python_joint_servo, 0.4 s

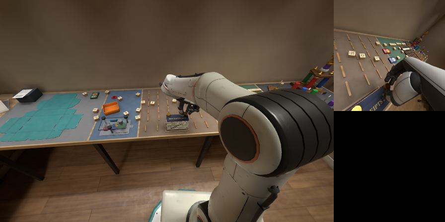R joints -19 6 112 -61 67 76, 588 57 877, -1 0 -100, 61 -79 0, 26, tips 21 43 177, 33 89 178, 9 90 178, -14 58 91, -31 57 82. Torso joints 362. Base. Camera 23 160 1433, 72 2 -69, 3 -100 0
arm.servo_j([-0.334, 0.108, 1.959, -1.065, 1.169, 1.325])
arm.gripper.move(0.026)
arm.move_thumb(0.021, 0.043, 0.177)
arm.move_index(0.033, 0.089, 0.178)
arm.move_middle(0.009, 0.090, 0.178)
arm.move_ring(-0.014, 0.058, 0.091)
arm.move_little(-0.031, 0.057, 0.082)
torso.move(0.362)
base.move(0.000, 0.000, 0.000)

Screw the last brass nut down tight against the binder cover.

arm.servo_j([-0.200, -0.041, 2.127, -0.778, 0.655, 0.823])
arm.gripper.move(0.021)
arm.move_thumb(0.021, 0.047, 0.177)
arm.move_index(0.033, 0.086, 0.178)
arm.move_middle(0.009, 0.087, 0.178)
arm.move_ring(-0.014, 0.057, 0.094)
arm.move_little(-0.030, 0.056, 0.084)
